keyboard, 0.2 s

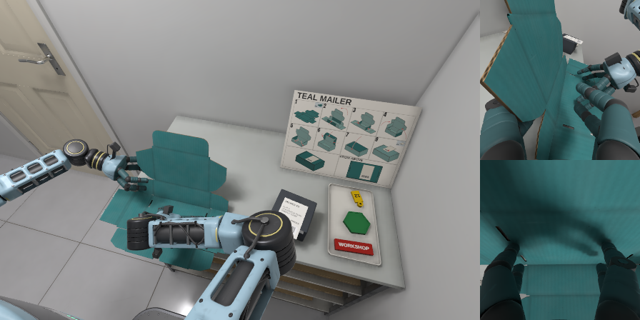R -203 723 343, 15 83 54, -97 0 26, 112, tips 18 -67 131, 19 68 130, -19 66 131, -19 -66 131. L -315 647 455, 91 37 -17, -8 -24 -97, 55, tips 18 31 131, 19 -41 132, -19 -36 132, -19 30 131. Base. Camera 1548, -1 78 63, 100 1 0

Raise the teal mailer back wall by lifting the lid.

R> a1 r1 s1 i6 l2 x8 index 0 -1 0 L> a6 f1 s15 i8 e4 l1 x5 index 0 3 0 middle 0 1 -1
